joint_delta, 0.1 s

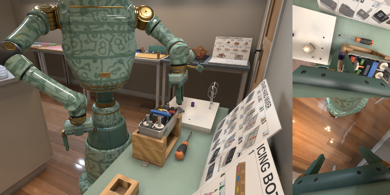R joints 71 25 -119 88 -131 62 -120, 386 -140 774, 0 0 -100, 0 100 0, 110. L joints 40 41 -38 105 99 -136 -43, 454 284 967, 8 9 -99, 73 -68 0, 17. Torso joints 412. Base. Camera 1118 -67 1283, -88 27 -38, 29 96 0

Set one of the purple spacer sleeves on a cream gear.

R500501500501500500500500 L579425451441502458549491 B500500500
